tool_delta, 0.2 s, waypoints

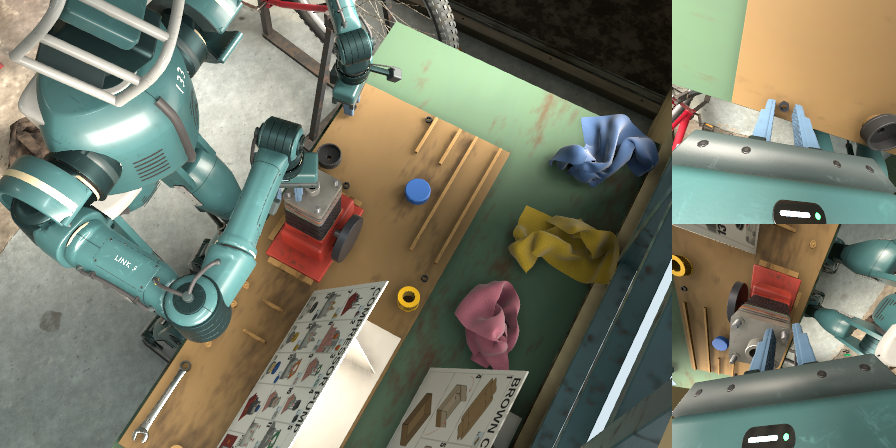R -96 1470 710, 0 100 2, -100 0 0, 25. L 22 1666 1016, 0 100 0, -37 0 -93, 25. Base. Camera 1696, -1 91 40, 100 1 0

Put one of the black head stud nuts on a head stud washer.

R500500479500500500533 L500500502501501500475
